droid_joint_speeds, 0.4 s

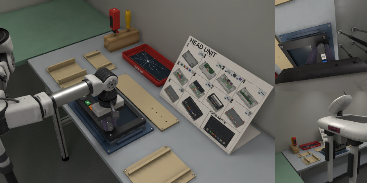R joints 112 98 -91 117 -84 85 -86, 499 -352 925, 1 -1 -100, -100 -1 -1, 27. Torso joints 643. Base. Camera 99 -1079 1804, 45 61 -65, 81 -58 1

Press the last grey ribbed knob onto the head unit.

[0.00, 0.00, 0.00, 0.00, 0.00, 0.00, 0.00, 0.59, 0.001, 0.000, 0.000, 0.000]
